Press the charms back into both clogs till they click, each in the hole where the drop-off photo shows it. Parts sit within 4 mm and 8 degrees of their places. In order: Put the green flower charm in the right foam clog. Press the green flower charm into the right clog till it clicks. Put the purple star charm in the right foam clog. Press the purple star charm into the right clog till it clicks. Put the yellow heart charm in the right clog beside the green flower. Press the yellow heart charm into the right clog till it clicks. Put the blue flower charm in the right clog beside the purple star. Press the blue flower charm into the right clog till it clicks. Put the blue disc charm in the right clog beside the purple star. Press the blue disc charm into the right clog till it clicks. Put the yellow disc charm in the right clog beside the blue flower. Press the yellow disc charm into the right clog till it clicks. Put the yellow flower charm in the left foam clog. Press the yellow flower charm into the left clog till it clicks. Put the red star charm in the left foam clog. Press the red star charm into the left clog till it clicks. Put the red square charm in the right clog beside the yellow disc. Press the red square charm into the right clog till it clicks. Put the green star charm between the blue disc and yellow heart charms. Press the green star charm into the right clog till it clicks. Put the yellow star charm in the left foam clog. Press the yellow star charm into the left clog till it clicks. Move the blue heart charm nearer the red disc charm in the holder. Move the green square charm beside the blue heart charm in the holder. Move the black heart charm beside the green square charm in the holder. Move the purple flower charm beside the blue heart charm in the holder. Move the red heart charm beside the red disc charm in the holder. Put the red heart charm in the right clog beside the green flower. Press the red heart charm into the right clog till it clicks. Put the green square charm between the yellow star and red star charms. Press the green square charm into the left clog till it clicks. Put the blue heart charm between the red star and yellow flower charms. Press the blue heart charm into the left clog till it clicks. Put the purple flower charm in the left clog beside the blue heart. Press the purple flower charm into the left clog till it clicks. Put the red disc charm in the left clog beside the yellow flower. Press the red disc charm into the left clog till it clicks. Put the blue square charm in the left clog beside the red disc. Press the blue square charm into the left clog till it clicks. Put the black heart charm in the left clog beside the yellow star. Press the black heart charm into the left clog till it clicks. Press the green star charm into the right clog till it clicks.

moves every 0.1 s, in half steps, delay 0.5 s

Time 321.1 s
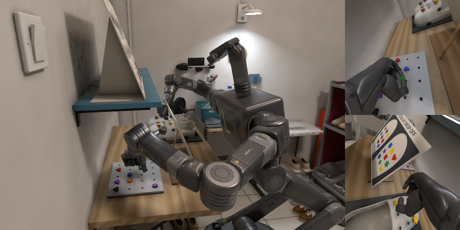C517 R494600546506599489455493411014t517526607i517567608m507543574r490540566l478539560e548575631 L468623459516598513555502416005t518468606i518441608m507456566r490459559l478459554e530591382

L504524502500502500500
L503528501
L502520499e500504500
L502514499
L502508499
L502504499
hold
Lt499500500m500500501
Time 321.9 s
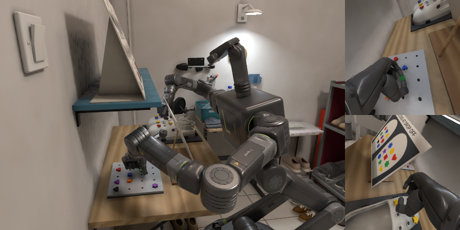C517 R494600546506599489455493411014t517526607i517567608m507543574r490540566l478539560e548575631 L468627460517598512554502416005t518468606i518441608m507456566r490459559l478459554e530593383

Lr500500501l500500501
hold
L502498499i500502499
L502500499t500499500i500499500m500500499r500500499l500500499
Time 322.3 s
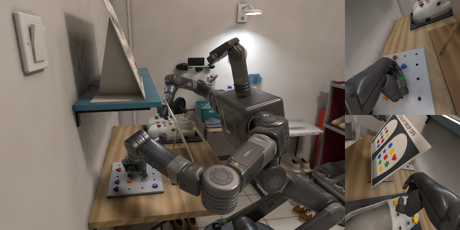C517 R494600546506599489455493411014t517526607i517567608m507543574r490540566l478539560e548575631 L468629460517598513554502416005t518468606i518441608m507456566r490459559l478459554e530594382

L502502499t501501500
Li500498500
L503494501t500503500i500498500
L503482501t500504501i500497500
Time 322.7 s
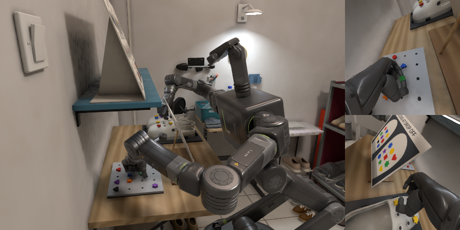C517 R494600546506599489455493411014t517526607i517567608m507543574r490540566l478539560e548575631 L468629460517598513554502416006t518469607i518441608m506456567r490459560l478459554e530594382

L498470494499498503500t499509500i499490499m500500503r500500502l501501502
L493464483497494507500t499508500i499490499m500500506r500500504l501502503
L484468468492486510500t499505499m500500506
L473476455488480515500i499497500m500500505r500499503l501501503
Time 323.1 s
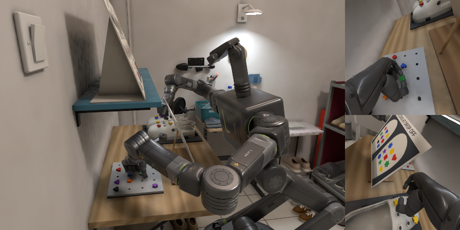C517 R494600546506599489455493411014t517526607i517567608m507543574r490540566l478539560e548575631 L468630460516598513554502416007t518469606i518439609m507456566r490459559l478459553e530594383

L465484444484476520500r500500502
L462490439483474521500r500500502
L459492438480474520500l500500501
L461494440480474520500r500500502l500500501e511480488
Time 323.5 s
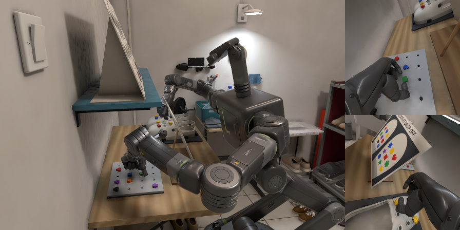C517 R494600546506599489455493411014t517526607i517567608m507543574r490540566l478539560e548575631 L467625459515598512556502417019t517477607i518430608m507457569r490459561l478460555e530592382

L463496443482474519500r500501501
L469500449484478515500r500501501
L475506462486484512500
L481514472488488508500
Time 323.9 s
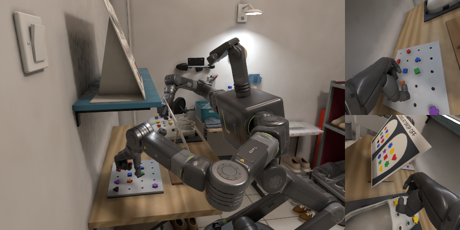C517 R494600546506599489455493411014t517526607i517567608m507543574r490540566l478539560e548575631 L460622448501600503568502426022t517479606i517428608m507457574r490459564l479461558e533588378

L491514482493492504500
L497508492
hold
hold
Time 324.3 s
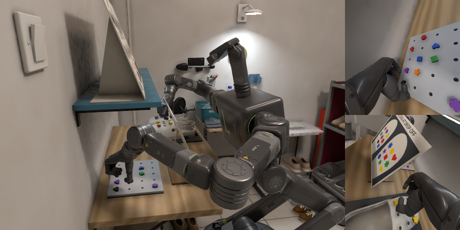C517 R494600546506599489455493411014t517526607i517567608m507543574r490540566l478539560e547575631 L452622436490599490579502439022t517479606i517428608m507457574r490460566l479461559e535585377

hold
hold
hold
L502516499t500495500i500505500
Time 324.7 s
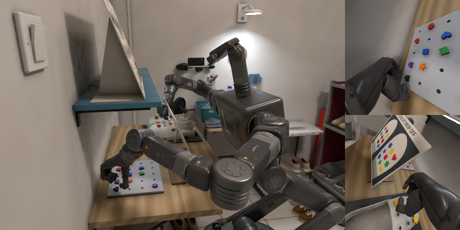C517 R494600546506599489455493411014t517526607i517567608m507543574r490540566l478539560e547575631 L449624432487598484583501444022t517479606i517428608m507457574r490460566l479461559e535586377

L502530499
L502530499i501505500
L502514499501498502500i501505500
Lt501499500i501505500
Lt500498500i500505500
L502500499t500497500i500505500
L502500499t500496500i500505500
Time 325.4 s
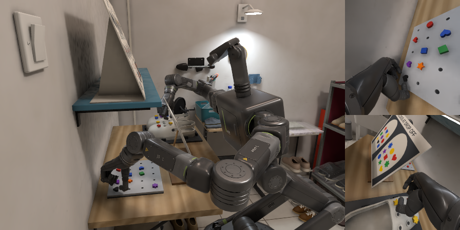C517 R494600546506599489455493411014t517526607i517567608m507543574r490540566l478539560e547575631 L449628432487598484583501444016t517475606i517432608m507457574r490460566l479461559e535588377

Lt500496500i500505500
Lt500496500i500501500
Lt500500499i500502499
Lt501499499i501503498m500500497r500500498l500499498
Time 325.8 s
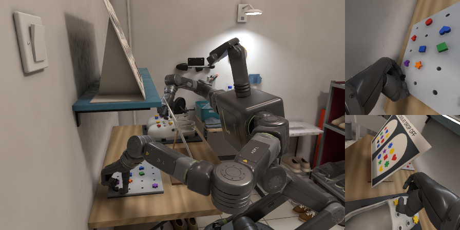C517 R494600546506599489455493411014t517526607i517567608m507543574r490540566l478539560e547575631 L449629432487598484583502444011t517473606i518438608m507457574r490460566l479461559e536588377

Li501504498r500500497
Lt501497499m500500497r500500497l501500497
Lt500498499m500500497r500500497l501499498
L504498499m500500497r500500497l501499498
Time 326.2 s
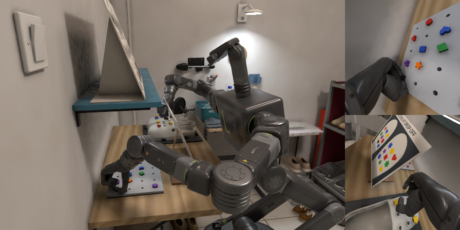C517 R494600546506599489455493411014t517526607i517567608m507543574r490540566l478539560e547575631 L449629432487598484583502444006t517469607i518440608m507457574r490460566l479461559e536588377

L503492501m500500497l500499498
L503482501498502501500r500499498
L507472503498508501500
L512466507498516501500t499500500
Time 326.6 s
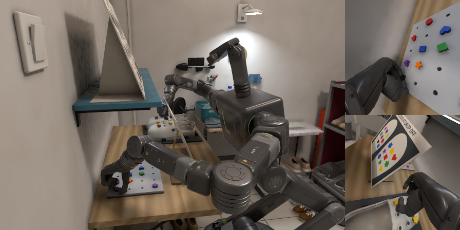C517 R494600546506599489455493411014t517526607i517567608m507543574r490540566l478539560e547575631 L449629432487598484583502444006t518469606i518440608m507457571r490460563l479461557e536588377

L519472511498524504500
L525480517498532504500t499500499
L529488519498538504500m500500501l500500501e512492492
L529492522498540504500
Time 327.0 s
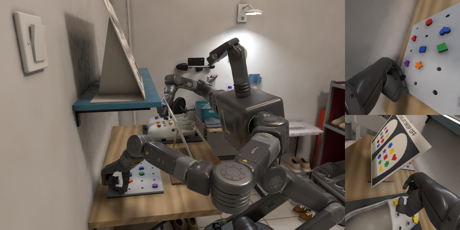C517 R494600546506599489455493411014t517526607i517567608m507543574r490540566l478539560e547575631 L449628433487598484582502443006t518469606i518439608m507456567r490459560l479460554e536587377

L529494522498538504500
L528496520497538502500
L528496520498538501500
L528498520498540501500
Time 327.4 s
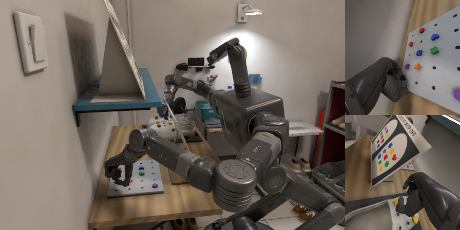C517 R494600546506599489455493411014t517526607i517567608m507543574r490540566l478539560e548575631 L452623435483597485573502432006t518469607i518440608m507457567r490459560l479460554e537586375

L529500522500540500500
L529498522500540500500
L526500521500538500500
L526498521500538500500
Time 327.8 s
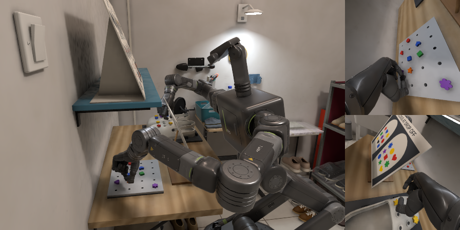C517 R494600546506599489455493411014t517526607i517567608m507543574r490540566l478539560e548575631 L457622439476596488552502415007t517470606i518440608m507457568r490459560l478460555e539586374

L526498521500540500500
L526496521500540500500
L524498522499538498500e482500512
L524496522501538497500e479498516
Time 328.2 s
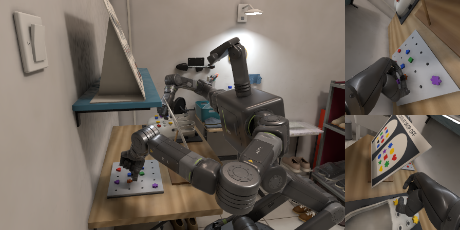C517 R494600546506599489455493411014t517526607i517567608m507543574r490540566l478539560e548575631 L463622444474596494527502404007t517470606i518440608m507457568r490459560l478460555e538587375

L523496521499538496500
L521494522501538497500
L521496522498540497500
L521496522498538497500
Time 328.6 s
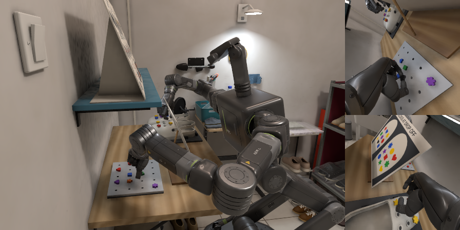C517 R494600546506599489455493411014t517526607i517567608m507543574r490540566l478539560e548575631 L468622450473596503496502400007t517470606i518440608m507457568r490459560l478460555e535589377

L521496522499538496500
L521496522499538496500
L519498518498534497500
L517500515498528497500
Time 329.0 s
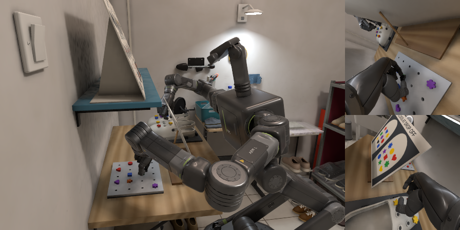C517 R494600546506599489455493411014t517526607i517567608m507543574r490540566l478539560e548575631 L472622454476597509473502404007t517470606i518440608m507457568r490459560l478460555e532589380

L512506511499520498500e485496514
L510508508499514498500
L507504503500508500500
hold
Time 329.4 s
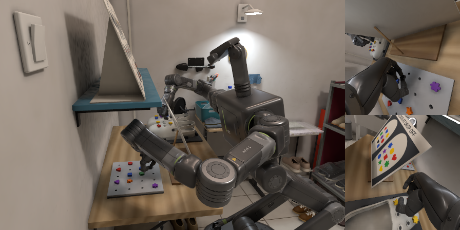C517 R494600546506599489455493411014t517526607i517567608m507543574r490540566l478539560e548575631 L477621459482597514445502416007t517470606i518440608m507457568r490459560l478460555e525590387

L502500499
hold
hold
hold
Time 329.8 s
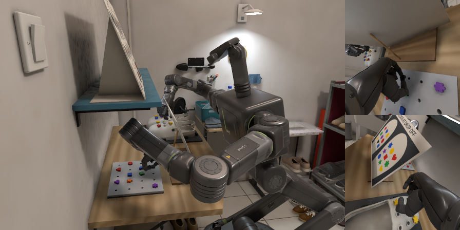C517 R494600546506599489455493411014t517526607i517567608m507543574r490540566l478539560e548575631 L479623462485598515435502424007t517470606i518440608m507457568r490459560l478460555e523589389

hold
hold
hold
L502510499
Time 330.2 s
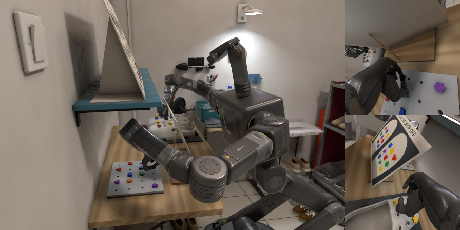C517 R494600546506599489455493411014t517526607i517567608m507543574r490540566l478539560e548575631 L479623462486598515434502425007t517470606i518440608m507457568r490459560l478460555e523590389

L502522496498500501500
L502526496
L502518499
L502514499
L502510499
hold
L502500499500500500500
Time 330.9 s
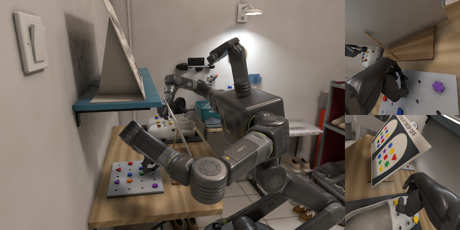C517 R494600546506599489455493411014t517526607i517567608m507543574r490540566l478539560e548575631 L479627462485598515434501425007t517470606i518440608m507457568r490459560l478460555e524591389

hold
hold
hold
L502500499t500499500i500502500
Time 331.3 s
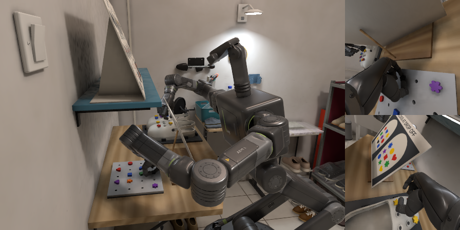C517 R494600546506599489455493411014t517526607i517567608m507543574r490540566l478539560e548575631 L479629462485598515434501425007t517470606i518440608m507457568r490459560l478460555e524593389

Lt500499500i500501500
Lt500501500i500499500
L502498499t500502500i500498500
L502488499t500503500i500497500
L503476498t500504500i500496500
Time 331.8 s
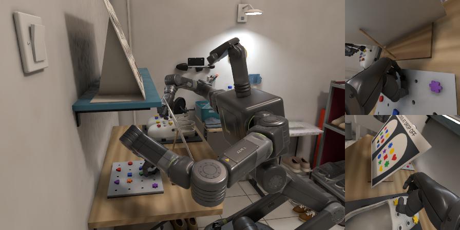C517 R494600546506599489455493411014t517526607i517567608m507543574r490540566l478539560e548575631 L479629462485598515434501425007t517470606i518440608m507457568r490459560l478460555e524593389

L503466491499496498500t499508500i499490500m500500502r500500502l500500502
L506466477497490495500m500500504
L509472458495482492500t499504500m500500505
L512480445492476488500r500500502l500500502
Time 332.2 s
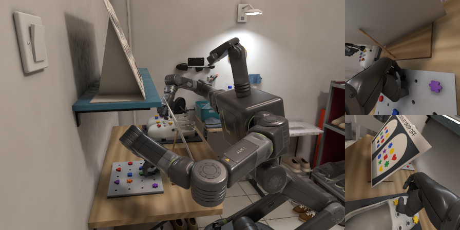C517 R494600546506599489455493411014t517526607i517567608m507543574r490540566l478539560e548575631 L479629462486598515434502425009t517471606i518439608m507457568r490459560l478460555e524593389

L512488435490472485500e530482466
L512494435490472485500i499499499r500500502e531482468
L511498440491474487500m500500501r500500502
L510502450494478487500l501501501
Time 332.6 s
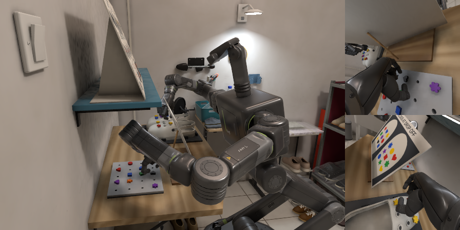C517 R494600546506599489455493411014t517526607i517567608m507543574r490540566l478539560e548575631 L479623458488599512439502421022t517479606i517429608m507457572r490459562l478460557e525590387

L507510464496484491500r500500502
L504516473498488494500r500501501
L503512486
hold
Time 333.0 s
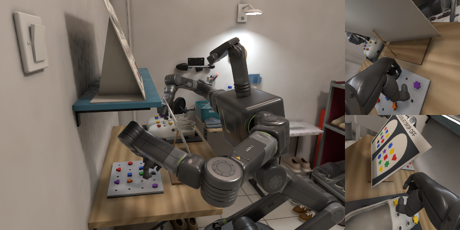C517 R494600546506599489455493411014t517526607i517567608m507543574r490540566l478539560e548575631 L482622444496600504456502410022t516479606i517428607m507457574r490459564l478460558e532587380

hold
hold
hold
hold
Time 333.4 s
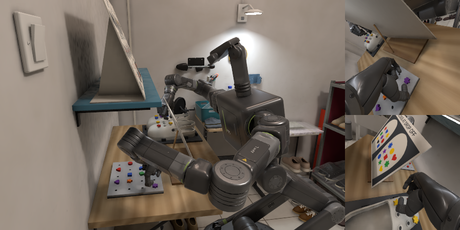C517 R494600546506599489455493411014t517526607i517567608m507543574r490540566l478539560e548575631 L483624439501600502464502407022t516479606i517427607m507457574r490460566l479461559e535588377

hold
L500518500t501495500i501505500
L500534500498500501500
L502534499
L502516499t500498500i500504500
L503504501500500500500i500504501
Lt500498500i500504500
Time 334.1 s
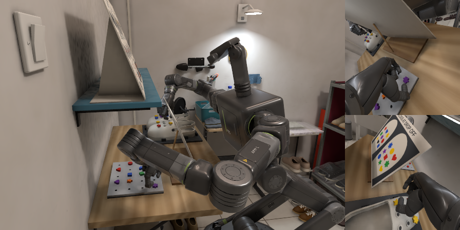C517 R494600546506599489455493411014t517526607i517567608m507543574r490540566l478539560e548575631 L483625439501600502464502407021t516478606i517428607m507457574r490460566l479461559e535588377

L502500499t500497500i500505500
Lt500496500i500505500
Lt500496500
Li500504500
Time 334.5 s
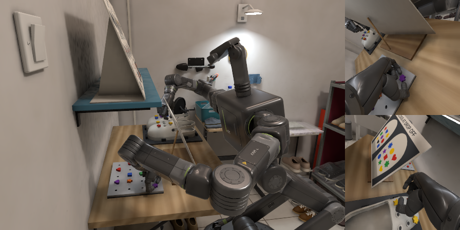C517 R494600546506599489455493411014t517526607i517567608m507543574r490540566l478539560e548575631 L483630439500600501464501407014t517474606i517434607m507457574r490460566l479461559e535590378

Lt500499500i500500501
Lt500500499i500502499m500500499r500500499
Lt501499499i501503499m500500497r500500497l500500498
Lt501497499i501504499
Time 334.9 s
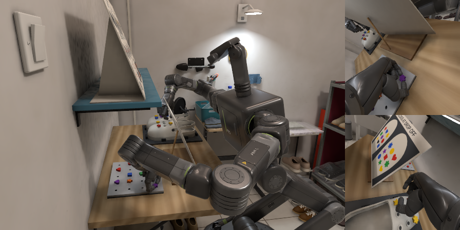C517 R494600546506599489455493411014t517526607i517567608m507543574r490540566l478539560e548575631 L483630439501600501464501407009t517471606i518439607m507457574r490460566l479461559e535590378

Lm500500497r500500497l500500497
Lm500500497r500500497
L503492498m500500497l501499498
L502484499m500500497r500499498l500499498
L496472505500494500500
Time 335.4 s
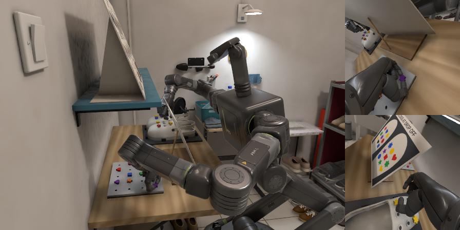C517 R494600546506599489455493411014t517526607i517567608m507543574r490540566l478539560e548575631 L483630439501600501464501407007t518470606i518439607m507457572r490460564l479461558e535590378

L489466512500486500500
L478470524500474500500t499499499m500499499r499499499l500500499e489482505
L469478533500466500500
L465486535500462500500
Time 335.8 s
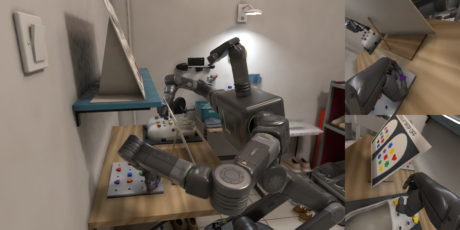C517 R494600546506599489455493411014t517526607i517567608m507543574r490540566l478539560e548575631 L483629439501600501464501407007t518469607i518439608m507457569r491460561l479460555e535590378

L462490537501460502500
L463494539501458502500
L464494540500458500500
L464494540500460500500
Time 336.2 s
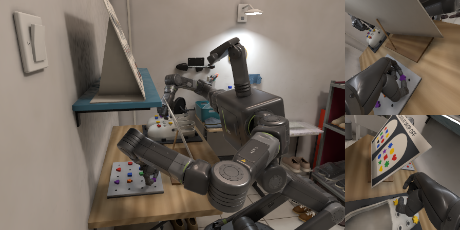C517 R494600546506599489455493411014t517526607i517567608m507543574r490540566l478539560e547575631 L479624442501600501476501403007t518469607i518439608m507456567r490459559l478460554e533587379

L463496539501460502500e482486517
L463496539501460502500
L463496539501460502500
L466498539501460502500
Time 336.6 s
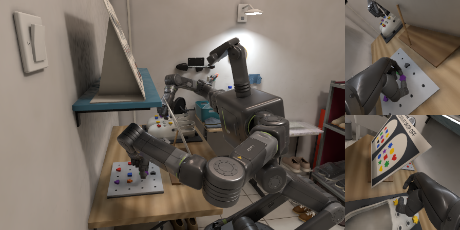C517 R494600546506599489455493411014t517526607i517567608m507543574r490540566l478539560e548575631 L471622450501600501504501400007t517469607i518439608m507456567r490459559l478460554e530586381

L468496538501462502500
L471496536501464502500
L476500530498468501500
L482506524498476501500
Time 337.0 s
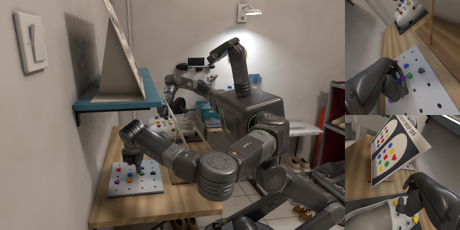C517 R494600546506599489455493411014t517526607i517567608m507543574r490540566l478539560e548575631 L463622458501600501531501405007t517469607i518439608m507456567r490459559l478460554e526584385

L488508515501484502500
L496506508501492502500
hold
hold
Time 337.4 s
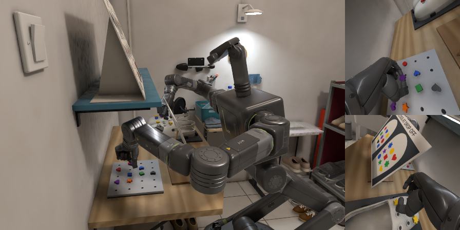C517 R494600546506599489455493411014t517526607i517567608m507543574r490540566l478539560e548575631 L457622466500600502555501416007t517469607i518439608m507456567r490459559l478460554e522582389

hold
hold
hold
hold
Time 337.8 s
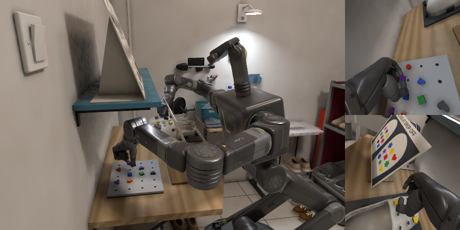C517 R494600546506599489455493411014t517526607i517567608m507543574r490540566l478539560e548575631 L454623469499600501563501422007t517469607i518439608m507456567r490459559l478460554e521582391

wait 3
L503510498
L503522498
L503526498e502508499
L502518499e500504500
L503512501e500504500
L503510501
hold
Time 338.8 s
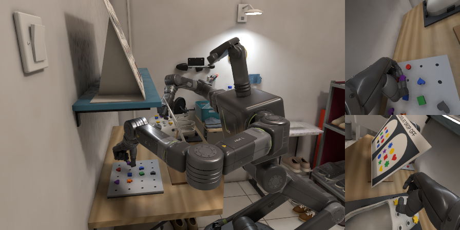C517 R494600546506599489455493411014t517526607i517567608m507543574r490540566l478539560e548575631 L454625469499600501563501422007t517469607i518439608m507456567r490459559l478460554e521583391

hold
hold
L503500498
Lt500499500i500501500
